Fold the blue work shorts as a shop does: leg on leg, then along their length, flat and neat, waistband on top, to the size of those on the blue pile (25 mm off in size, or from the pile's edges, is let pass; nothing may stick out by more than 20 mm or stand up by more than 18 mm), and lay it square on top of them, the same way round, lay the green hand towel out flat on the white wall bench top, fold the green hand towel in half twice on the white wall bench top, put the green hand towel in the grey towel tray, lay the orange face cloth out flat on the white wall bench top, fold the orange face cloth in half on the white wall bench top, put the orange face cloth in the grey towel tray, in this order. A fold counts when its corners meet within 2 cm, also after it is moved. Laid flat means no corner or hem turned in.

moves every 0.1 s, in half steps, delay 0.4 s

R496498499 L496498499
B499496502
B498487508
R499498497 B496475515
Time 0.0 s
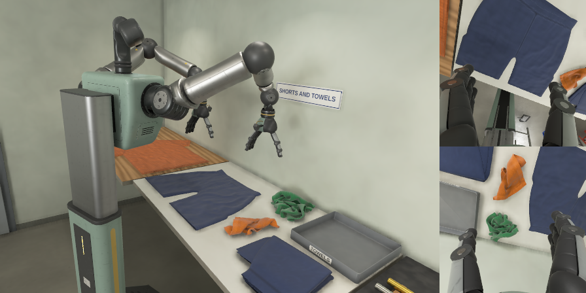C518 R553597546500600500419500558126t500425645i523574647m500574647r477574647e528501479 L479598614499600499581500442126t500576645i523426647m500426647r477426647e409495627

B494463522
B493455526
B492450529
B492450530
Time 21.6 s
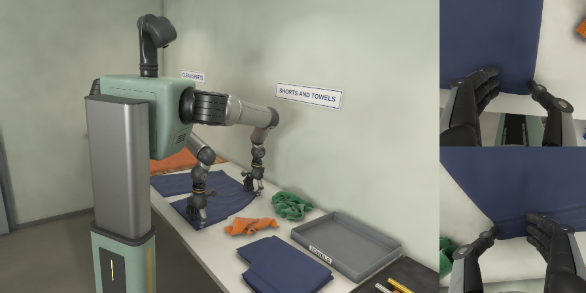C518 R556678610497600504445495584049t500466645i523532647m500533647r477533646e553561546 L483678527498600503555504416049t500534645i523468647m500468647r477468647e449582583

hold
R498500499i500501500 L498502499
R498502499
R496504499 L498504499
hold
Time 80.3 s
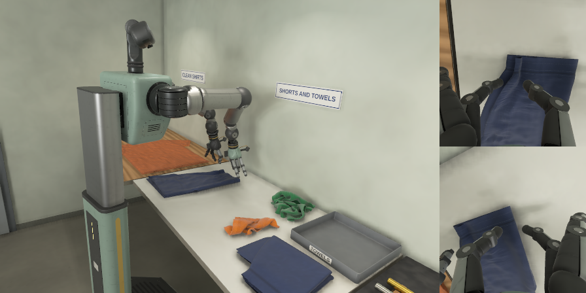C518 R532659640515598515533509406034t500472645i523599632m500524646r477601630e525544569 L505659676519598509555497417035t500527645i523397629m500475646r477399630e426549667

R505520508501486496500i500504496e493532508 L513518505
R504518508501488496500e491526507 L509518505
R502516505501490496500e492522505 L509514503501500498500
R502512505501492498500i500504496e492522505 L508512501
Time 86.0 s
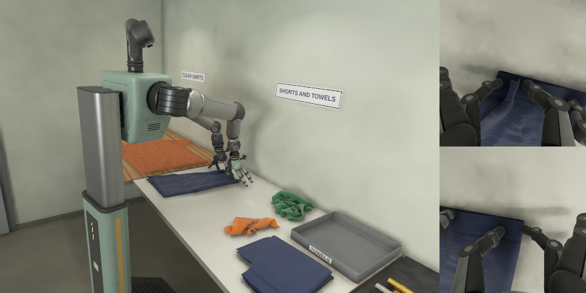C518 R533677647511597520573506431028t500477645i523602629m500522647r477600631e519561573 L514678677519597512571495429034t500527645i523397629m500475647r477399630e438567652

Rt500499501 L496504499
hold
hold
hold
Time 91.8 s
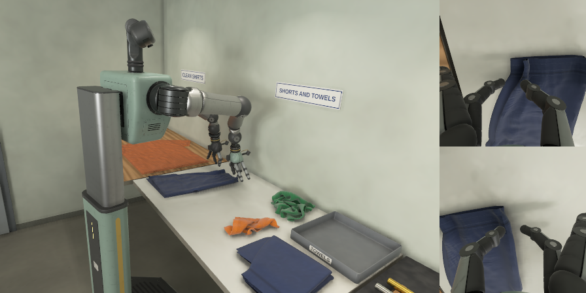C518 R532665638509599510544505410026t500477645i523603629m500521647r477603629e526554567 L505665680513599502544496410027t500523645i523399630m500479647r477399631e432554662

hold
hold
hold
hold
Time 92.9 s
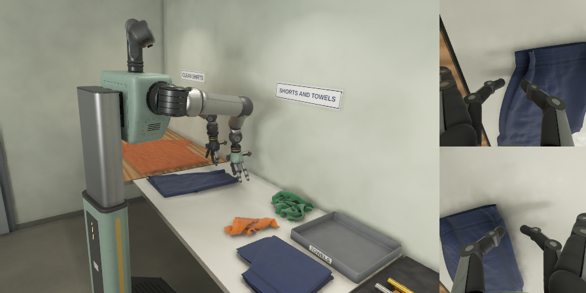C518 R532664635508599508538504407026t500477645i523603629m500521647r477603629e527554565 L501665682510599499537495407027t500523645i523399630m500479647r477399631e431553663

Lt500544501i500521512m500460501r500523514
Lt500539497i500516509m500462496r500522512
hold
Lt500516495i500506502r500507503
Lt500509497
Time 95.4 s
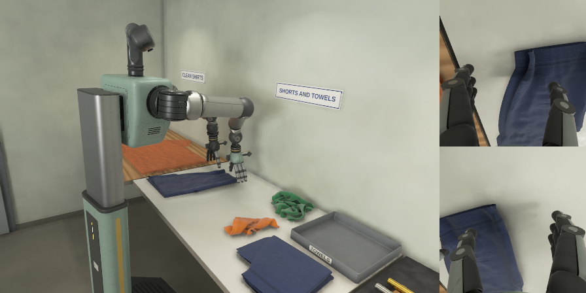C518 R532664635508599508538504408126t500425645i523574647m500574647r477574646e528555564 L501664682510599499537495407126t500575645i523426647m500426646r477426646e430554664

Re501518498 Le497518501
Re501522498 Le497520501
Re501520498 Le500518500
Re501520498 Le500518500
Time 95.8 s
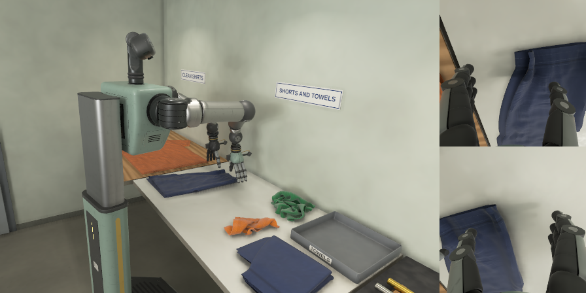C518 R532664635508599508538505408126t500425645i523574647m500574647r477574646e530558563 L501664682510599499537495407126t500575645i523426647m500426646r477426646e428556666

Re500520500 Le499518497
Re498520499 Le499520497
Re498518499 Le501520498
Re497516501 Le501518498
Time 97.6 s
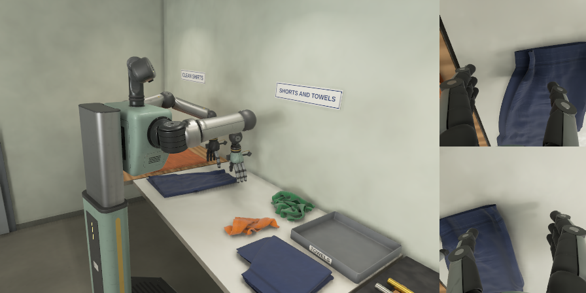C518 R532664634508599508537505407124t500429645i523570647m500570647r477570647e531567560 L501664682510599499537495407124t500572645i523430647m500430647r477430647e424565668

Rt500506500i500489500m500489500r500489500 Lt500494500i500510500m500511500r500511500
Rt500506500i500489500m500489500r500489500 Lt500493500i500510500m500511500r500511500
Rt500507500i500489500m500489500r500489500 Lt500493499i500510499m500511500r500511500
Rt500508500i500489500m500489500r500488500 Lt500492499i500511499m500512500r500512500
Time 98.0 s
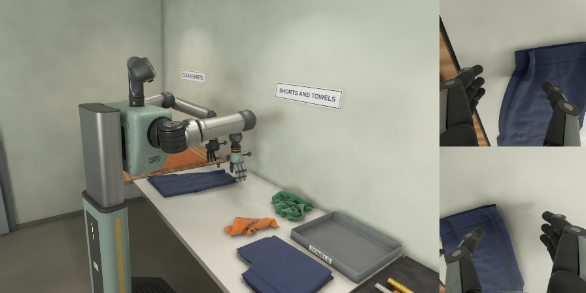C518 R532664634508599508537505407098t500440645i523555647m500555647r477555647e531567560 L501664682510599499537495407098t500560646i523444647m500445647r477444647e424565668

Rt500509500i500489500m500488500r500488500 Lt500491499i500511500m500512500r500512500
Rt500510500i500488500m500488500r500488500 Lt500491500i500511500m500512500r500512500
Rt500510500i500488500m500488500r500488500 Lt500490500i500512500m500512500r500512500
Rt500510500i500489500m500493500r500495500 Lt500490500i500511500m500505500r500505500
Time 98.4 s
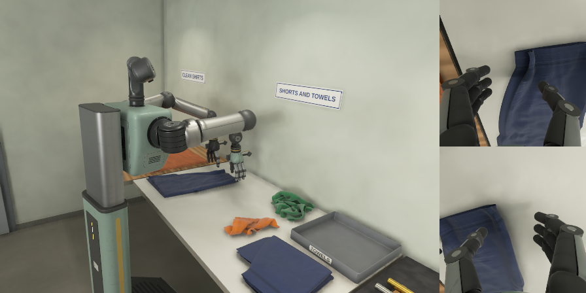C518 R532664634508599508537505407081t500446646i523544647m500544647r477544647e531567560 L501664682510599499537495407080t500554645i523455647m500456647r477456647e424565668

Rt500509500i500495500m500495500r500495500 Lt500490500i500505500m500505500r500505500
Rt500510500i500496500m500496500r500496500 Lt500490500i500505500m500503500r500504500
Rt500511500 Lt500489500
Rm500499500r500499500 Lt500497500m500503500
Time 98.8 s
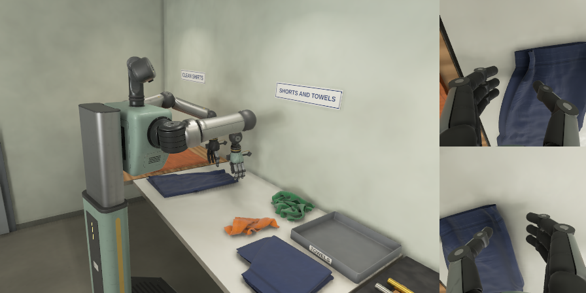C518 R532664634508599508537505407057t500456646i523530647m500530647r477530647e531567560 L501664682510599499537495407057t500544645i523468647m500470647r477470647e424565668

Rt500507498i500496499m500495499r500496499 Lt500490498i500506499m500506499r500506499
Rt500503499i500500499m500499500r500499500 Lt500498500i500500501m500500499r500500499
Lt500498500i500499500m500499500r500499500
Rt500507499i500498500m500498500r500498500 Lt500498500
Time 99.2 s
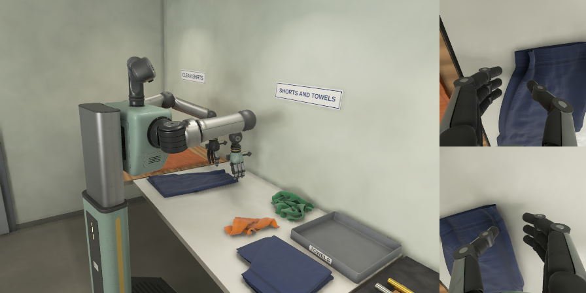C518 R532664634508599508537505407042t500467646i523525647m500526647r477526647e531567560 L501664682510599499537495407042t500533645i523474646m500473647r477474647e424565668

Rt500501500i500501500m500501500r500501500 Lt500498500
Rt500501500i500500501m500500499r500499500
Ri500502501m500501500r500501500
Ri500501500m500501500
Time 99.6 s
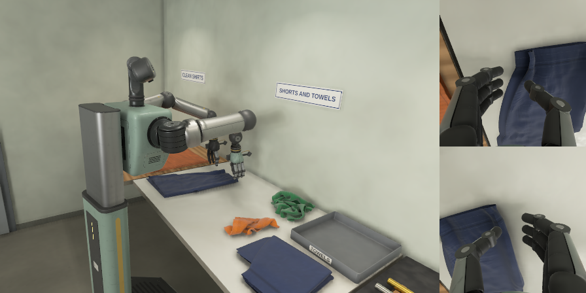C518 R532664634508599508537505407036t500471645i523524646m500524647r477525647e531567560 L501665682510599499537495407037t500530645i523475647m500475646r477475646e424565668

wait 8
L499498497
R498498499
R499498502499500502500 L501498498
L501498496
R499500502 L501498496499500502500
R497500503501500503500 L504498495
R497498503 L504498495
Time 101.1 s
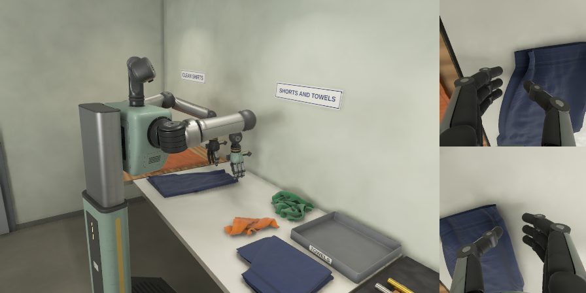C518 R532664635508599508537505407034t500473645i523525646m500525646r477525647e531567560 L501664682510599499537495407036t500528645i523474646m500474647r477474647e425565668

R498498506499500502500 L505500493499500502500
R499498508499500504500 L506500494
R499500508 L508498495499500502500
R499500508501498503500 L508498495499500504500
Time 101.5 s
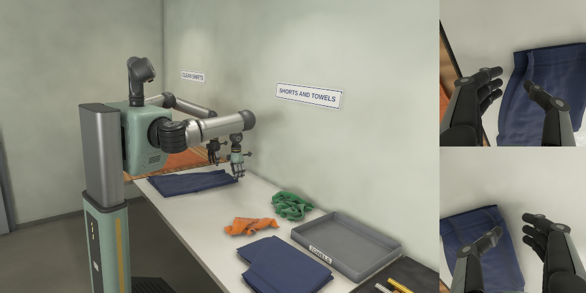C518 R532664636506600508537505407034t500473645i523525646m500525646r477525647e530568560 L502664681509600499537495407036t500528645i523474646m500474647r477474647e426565666

R497500508501498504500 L507498492
R499500508 L507500492501500503500
R497500508499500504500 L507500492499500504500
R497500508499500504500 L506500494499500504500
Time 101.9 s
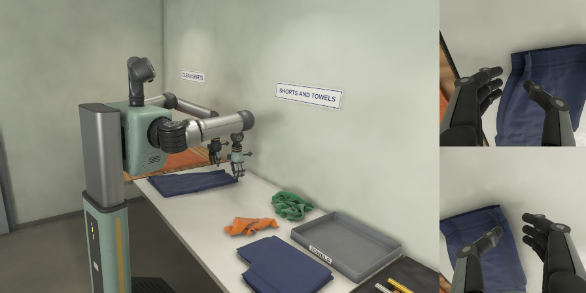C518 R532664637504600507537505407034t500473645i523525646m500525646r477525647e529568562 L504665680508600498537495407036t500528645i523474646m500474647r477474647e429566664

R497500508499500504500 L508500495
R497502508501500504500 L506502494499500502500
R497502508 L506502494499500504500
R497502508499500502500 L507500492
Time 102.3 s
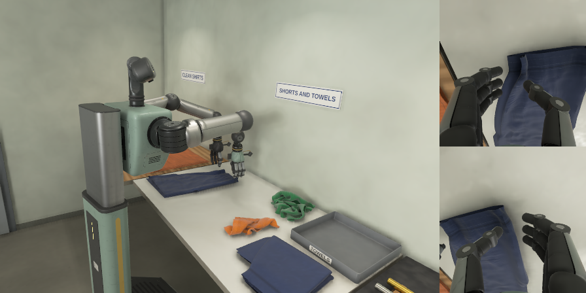C518 R532665640501600507538506408034t500473645i523525646m500525646r477525647e528569564 L506665679505600497537495407036t500528645i523474646m500474647r477474647e433567661

R499502508499500502500 L507500492501500503500
R498504510 L506504494
R496506511 L507506492
R497508509 L507508492
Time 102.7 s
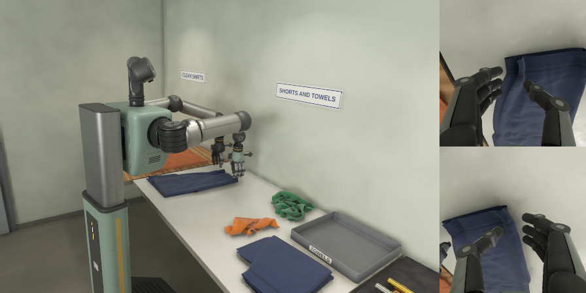C518 R532666642498600507537507408034t500473645i523525646m500525646r477525647e526570566 L508666678503600496537496407036t500528645i523474646m500474647r477474647e437568657

R497510509 L507510492
R497512508 L506512494
R496514505 L505512493
R497512503 L502512494
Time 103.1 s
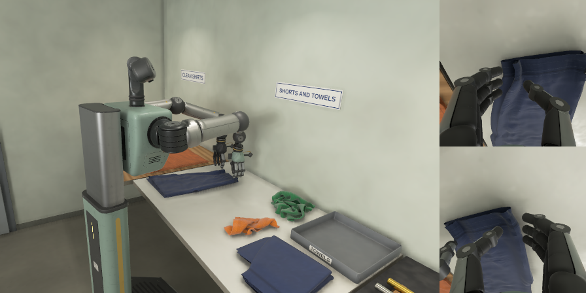C518 R532667645497600506537507408034t500473645i523525646m500525646r477525647e524572570 L511667677502600497537496407036t500528645i523474646m500474647r477474647e441571653

R495512502 L497512497
R497512501 L496512499
R498512499 L497512497
R496510499 L497510497
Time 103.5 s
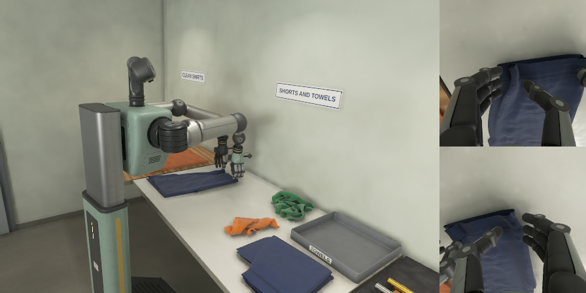C518 R532670646497600506537507408034t500473645i523525646m500525646r477525647e522574572 L513670676502600497537496407036t500528645i523474646m500474647r477474647e443573651

R496510499 L497508497
R496508499 L495508496
R496506499 L494508498
R498504499 L496506499
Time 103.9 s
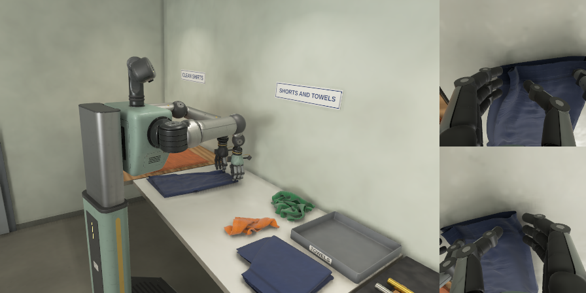C518 R532673647497600506537507408034t500473645i523525646m500525646r477525647e521576573 L513673676502600497537496407036t500528645i523474646m500474647r477474647e444576650

R499504497 L497504497
hold
R499500497 L494500498
hold
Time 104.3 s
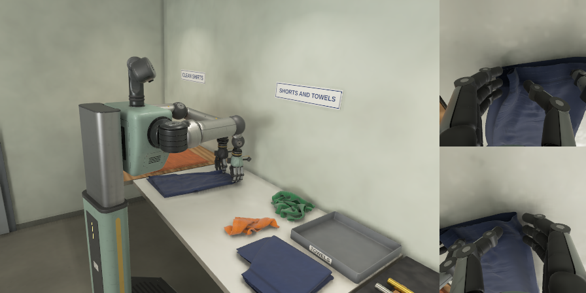C518 R531675647497600506537507408034t500473645i523525646m500525646r477525647e521577574 L513675676502600497537496407036t500528645i523474646m500474647r477474647e444577650

R496500499
hold
hold
hold
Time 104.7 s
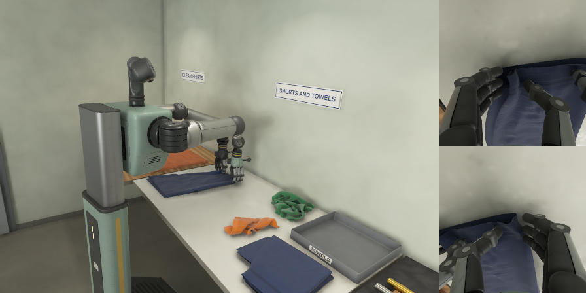C518 R532676647497600506537507408034t500473645i523525646m500525646r477525647e521578574 L513676676502600497537496407036t500528645i523474646m500474647r477474647e445578650

hold
hold
hold
Rr500501500
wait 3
R499502497 L494502498
R499504497 L494506498
R496506499 L495506496
R496506499 L497506497
R497504497 L497506497
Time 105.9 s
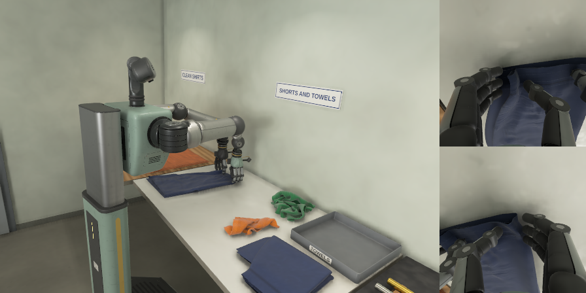C518 R531676647497600506537507408034t500473645i523525646m500525646r477525647e520578574 L513676676502600497537496407036t500528645i523474646m500474647r477474647e444578650

R499504497 L495506496
L494508498
hold
R499504497 Lm500499500
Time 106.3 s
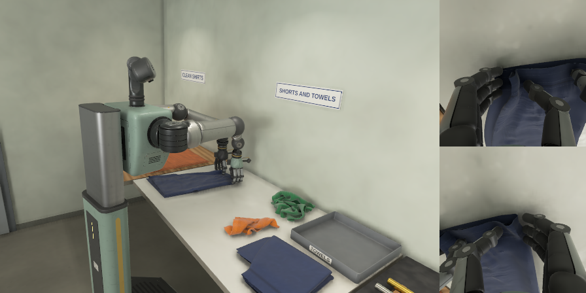C518 R531678648497600506537507408034t500473645i523525646m500525646r477525647e520579574 L513677676502600497537496407036t500528645i523474646m500474647r477474647e445579649

Lt500500501
R498504499t500500501
R498506499 L494508498
Lr500499500
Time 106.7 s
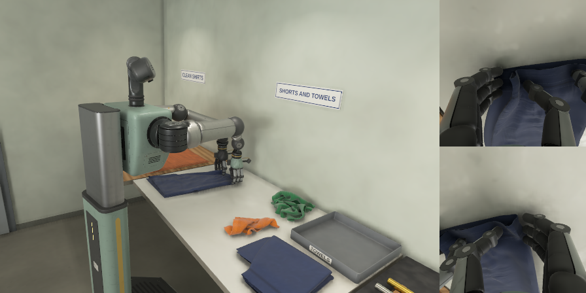C518 R531678647497600507537507408034t500473645i523525646m500525646r477525646e520579574 L513678676502600497537496407036t500528645i523474646m500475646r477474647e445579649

R499504497
L494506498
hold
Rr500500501
Lt500501500
